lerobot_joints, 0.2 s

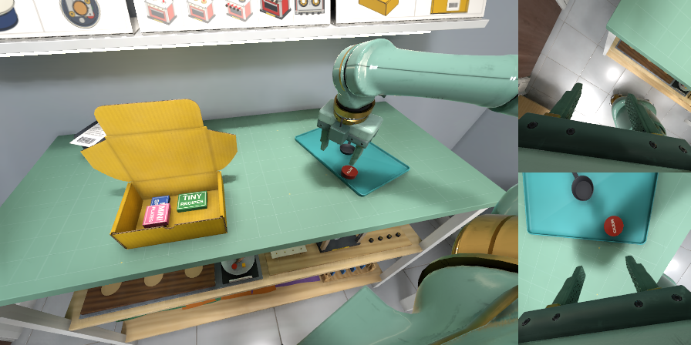R joints 143 82 -126 129 124 -117 158, 397 -408 115, 9 -22 -97, -96 -28 -3, 67. L joints 130 92 -107 124 125 -110 68, 408 424 131, 21 0 -98, 0 -100 0, 70. Torso joints 252. Base. Head -32 46. Camera 172 -43 437, 59 -36 -72, -52 -85 0
{"right_j1.pos": 142.6, "right_j2.pos": 81.8, "right_j3.pos": -125.9, "right_j4.pos": 128.9, "right_j5.pos": 123.9, "right_j6.pos": -117.3, "right_j7.pos": 158.0, "right_grip.pos": 61, "left_j1.pos": 130.4, "left_j2.pos": 91.7, "left_j3.pos": -107.3, "left_j4.pos": 124.2, "left_j5.pos": 124.7, "left_j6.pos": -109.7, "left_j7.pos": 67.8, "left_grip.pos": 64, "t1.pos": 251.9, "forward.pos": 0.0, "left.pos": 0.0, "turn_left.pos": 0.0, "pan.pos": -31.6, "tilt.pos": 45.8}

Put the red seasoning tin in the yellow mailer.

{"right_j1.pos": 141.8, "right_j2.pos": 88.0, "right_j3.pos": -125.7, "right_j4.pos": 122.9, "right_j5.pos": 123.3, "right_j6.pos": -120.6, "right_j7.pos": 154.6, "right_grip.pos": 61, "left_j1.pos": 130.4, "left_j2.pos": 91.6, "left_j3.pos": -107.3, "left_j4.pos": 124.2, "left_j5.pos": 124.7, "left_j6.pos": -109.8, "left_j7.pos": 67.9, "left_grip.pos": 64, "t1.pos": 251.9, "forward.pos": 0.0, "left.pos": 0.0, "turn_left.pos": 0.0, "pan.pos": -31.6, "tilt.pos": 45.8}
